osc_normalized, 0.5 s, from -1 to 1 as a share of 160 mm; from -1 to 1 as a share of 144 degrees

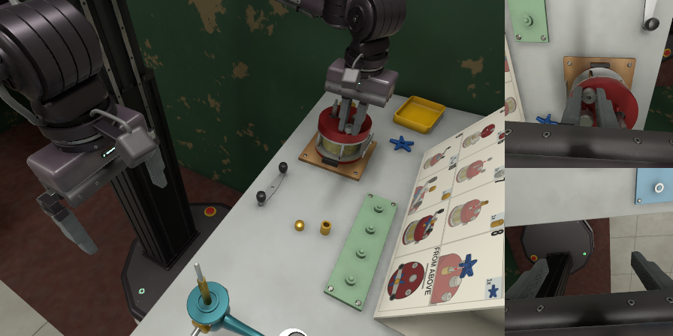R 209 -243 177, 0 0 -100, 0 -100 0, 110. L 383 155 110, 0 0 -100, -100 6 0, 17. Base. Camera 485 -369 489, -39 60 -70, 86 51 -3

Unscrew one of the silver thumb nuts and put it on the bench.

[0.000, 0.000, 0.000, 0.000, 0.000, 0.000, -1.00, 0.007, 0.000, 0.001, 0.001, 0.000, 0.440, 1.00, 0.000, 0.000, 0.000]
